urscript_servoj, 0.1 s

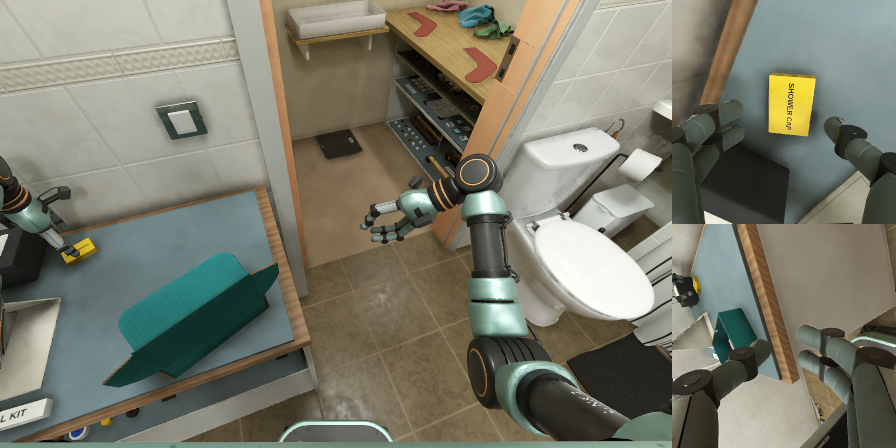R joints 24 3 93 56 -107 111, 524 -80 127, 0 75 -66, -1 -66 -75, 21, tips 0 -19 146, 12 18 147, -12 19 147. L joints 38 45 51 31 -91 19, 534 640 70, 9 9 -99, -69 -71 -12, 66, tips 0 42 146, 12 -41 147, -12 -41 147. Torso joints 739. Base. Head 0 52. Camera 129 2 653, 61 0 -79, 0 -100 0
servoj([0.4112, 0.0593, 1.6243, 0.9689, -1.8643, 1.9382]) # right
rq_move(213) # right
set_thumb([0.000, -0.019, 0.146]) # right
set_index([0.012, 0.018, 0.147]) # right
set_middle([-0.012, 0.019, 0.147]) # right
servoj([0.6696, 0.7778, 0.8918, 0.5494, -1.5844, 0.3401]) # left
rq_move(121) # left
set_thumb([0.000, 0.042, 0.146]) # left
set_index([0.012, -0.041, 0.147]) # left
set_middle([-0.012, -0.041, 0.147]) # left
set_torso([0.739])
set_base([0.000, 0.000, 0.0000])
set_head([-0.0017, 0.9079])

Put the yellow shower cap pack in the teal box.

rq_move(212) # right
set_thumb([0.000, -0.020, 0.146]) # right
set_index([0.012, 0.019, 0.147]) # right
servoj([0.6556, 0.7559, 0.8470, 0.5379, -1.5250, 0.3307]) # left
rq_move(140) # left
set_thumb([0.000, 0.037, 0.146]) # left
set_index([0.012, -0.036, 0.147]) # left
set_middle([-0.012, -0.036, 0.147]) # left
